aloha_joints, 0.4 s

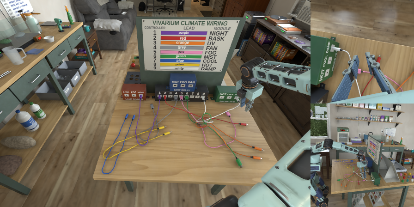R joints 61 61 63 85 -81 65 84, 593 -326 94, 16 -34 -93, -90 -44 0, 24. Torso joints 380. Base. Camera 2 139 670, 72 3 -70, 4 -100 0
[1.061, 1.072, 1.094, 1.490, -1.405, 1.130, 1.474, 0.17, 0.380, 0.000, 0.000, 0.000]

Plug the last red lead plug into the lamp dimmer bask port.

[0.983, 1.042, 1.010, 1.464, -1.317, 1.277, 1.945, 0.17, 0.380, 0.000, 0.000, 0.000]
